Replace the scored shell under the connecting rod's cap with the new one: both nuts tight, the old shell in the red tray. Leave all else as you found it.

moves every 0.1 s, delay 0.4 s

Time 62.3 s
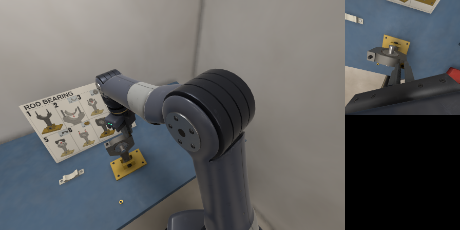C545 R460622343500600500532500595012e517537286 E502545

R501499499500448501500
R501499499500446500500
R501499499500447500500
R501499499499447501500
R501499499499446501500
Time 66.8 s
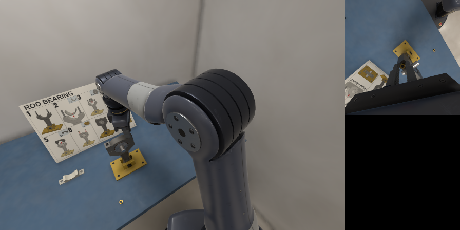C545 R460622343500600500512500401015e517537286 E502545

R501499499500472500500
R501499499500459500500
R501499500500451500500
R501499500499447501500
R501499500499448501500
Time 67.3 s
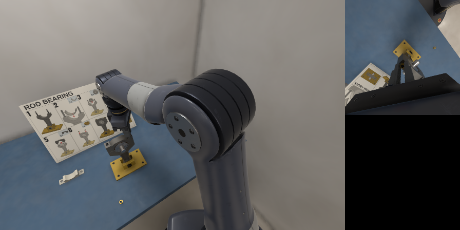C545 R460622343500600500513500401012e517537286 E502545

R501499500500447500500
R501499500500447500500
R501499500499446501500
R501499500499447501500
R501499500500447501500
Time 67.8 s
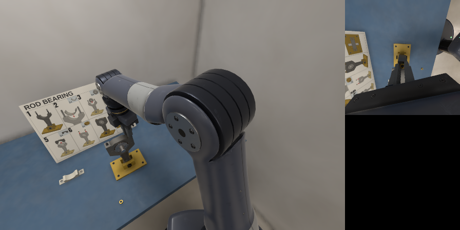C545 R460622343500600500585500447012e517537286 E502545

R501499500500447501500
R501499500500446501500
R501499500500446500500
R501499500500447500500
R501499500500447501500
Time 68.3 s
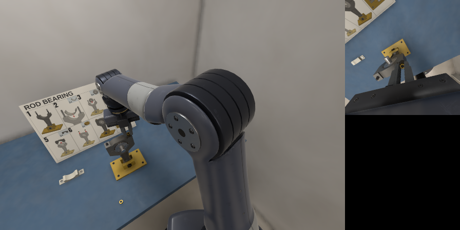C545 R460622343500600500590500543012e517537286 E502545

R501499500500447501500
R501499499499447501500
R501499499499446500500
R501499499500447500500
R501499499500447501500
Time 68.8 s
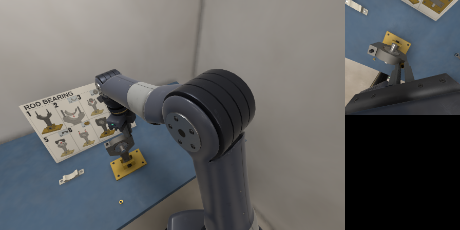C545 R460622343500600500513500599012e517537286 E502545

R501499499499447501500
R501499499499446500500
R501499499500447500500
R501499499500447501500
R501499499499448501500
